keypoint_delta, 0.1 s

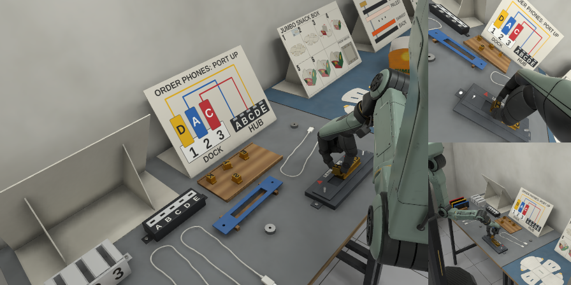R 246 590 699, 7 99 -8, -65 10 75, 7, tips 20 38 149, 21 74 150, 8 55 75, -13 51 68. Base. Camera 660, -8 56 83, 99 14 0

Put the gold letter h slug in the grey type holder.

R501506501495501506505499495t502511497i502489497m500500500r500499501 B500500500
